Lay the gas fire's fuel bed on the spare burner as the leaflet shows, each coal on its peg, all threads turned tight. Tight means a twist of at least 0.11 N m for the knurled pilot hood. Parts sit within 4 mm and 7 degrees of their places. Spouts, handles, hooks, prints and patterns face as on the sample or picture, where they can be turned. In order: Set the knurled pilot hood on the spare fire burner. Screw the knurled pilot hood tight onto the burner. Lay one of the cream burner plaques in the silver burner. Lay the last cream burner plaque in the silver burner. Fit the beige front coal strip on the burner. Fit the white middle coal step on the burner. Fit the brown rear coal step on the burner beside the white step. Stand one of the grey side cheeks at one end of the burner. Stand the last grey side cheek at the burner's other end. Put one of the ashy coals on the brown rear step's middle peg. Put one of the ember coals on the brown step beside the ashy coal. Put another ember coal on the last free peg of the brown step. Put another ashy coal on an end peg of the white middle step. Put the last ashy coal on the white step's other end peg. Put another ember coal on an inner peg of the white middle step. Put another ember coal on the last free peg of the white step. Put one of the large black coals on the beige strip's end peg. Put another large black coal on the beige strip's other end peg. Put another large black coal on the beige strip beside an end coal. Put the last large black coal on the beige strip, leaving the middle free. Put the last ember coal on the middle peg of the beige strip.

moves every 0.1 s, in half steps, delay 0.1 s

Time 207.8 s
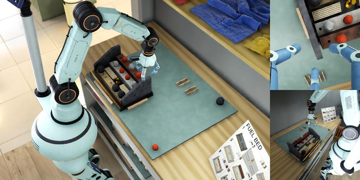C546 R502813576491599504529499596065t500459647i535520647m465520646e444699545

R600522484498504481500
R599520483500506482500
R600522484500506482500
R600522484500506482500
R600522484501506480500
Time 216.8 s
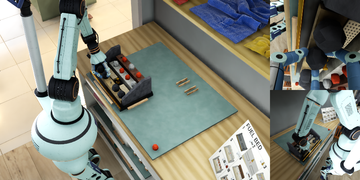C546 R439842610527592472593483532039t500476647i524514646m474516646e420709584

Rt500503498i495498498m506497498
R500500500t500499500i499500500m501500500
R500496500t500498500i502501500m498501500
R498490504t500496500i503502500m497502500
R491470509t500486500i509505500m491505500
R485446517t500487500i509505500m491505500
R477422524t500491500i505503500m496502500
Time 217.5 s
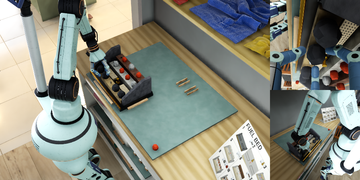C546 R438838611527592472593483532053t500467647i530517646m469519646e419708582

R477412519m500499500
R503434481501500503500
R534466439502498505500
R551490414502496505500
R554502408502494505500
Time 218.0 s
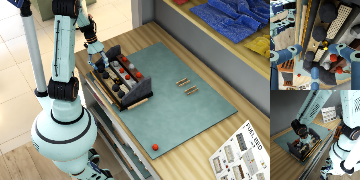C546 R440822606525593474593484533061t500462647i533519646m467519646e417698567

R554506407504494506500
R557508406504496506500
R557508406504494506500
R556508407504494506500
R561506412504494505500
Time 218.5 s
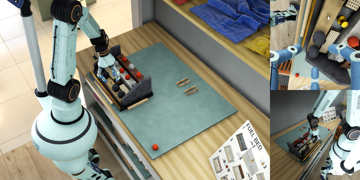C546 R455824580520596479592489537060t500462647i533519646m467519646e421693550

R567504413504492505500
R570502415504492506500
R570502415504494506500
R563506411504494506500
R554508407504494506500
